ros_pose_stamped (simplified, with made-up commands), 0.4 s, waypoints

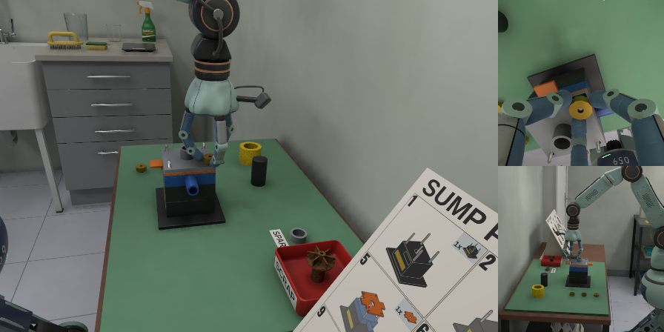R 439 0 146, 0 1 -100, -76 -65 -1, 24, tips 0 -20 147, 16 10 146, -20 9 147. Base. Camera 331 -610 435, 26 86 -45, 96 -26 6
pose: {position: {x: 0.4388, y: 0.0000, z: 0.1456}, orientation: {x: -0.909, y: 0.417, z: 0.002, w: 0.004}}
gripper: {position: 0.0245}
thumb: {thumb_x: 0.0000, thumb_y: -0.0200, thumb_z: 0.1467}
index: {index_x: 0.0161, index_y: 0.0098, index_z: 0.1459}
middle: {middle_x: -0.0201, middle_y: 0.0086, middle_z: 0.1465}
base: {forward: 0.0000, left: 0.0000, turn_left: 0.000}

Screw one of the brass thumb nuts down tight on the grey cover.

pose: {position: {x: 0.4389, y: -0.0002, z: 0.1483}, orientation: {x: -1.000, y: 0.007, z: 0.000, w: 0.002}}
gripper: {position: 0.0286}
thumb: {thumb_x: 0.0000, thumb_y: -0.0216, thumb_z: 0.1468}
index: {index_x: 0.0178, index_y: 0.0108, index_z: 0.1460}
middle: {middle_x: -0.0207, middle_y: 0.0098, middle_z: 0.1464}
base: {forward: 0.0000, left: 0.0001, turn_left: 0.000}
